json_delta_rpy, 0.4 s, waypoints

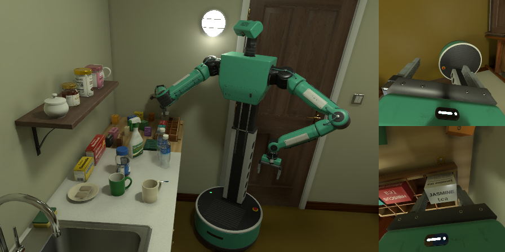R 59 -638 998, -8 16 -98, -89 -46 0, 71. L 290 299 882, 0 0 -100, 0 -100 0, 110. Base. Camera 1778 488 1804, -81 -42 -41, -48 87 6

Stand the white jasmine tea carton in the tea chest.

{"right": {"position": {"x": 0.3, "y": -0.5, "z": -23.3}, "rotation": {"roll": -0.1, "pitch": 0.0, "yaw": 0.0}, "grip": 0.78}, "left": {"position": {"x": 0.0, "y": -0.2, "z": 0.1}}, "base": {"forward": 0.0, "left": 0.1, "turn_left": 0.0}}
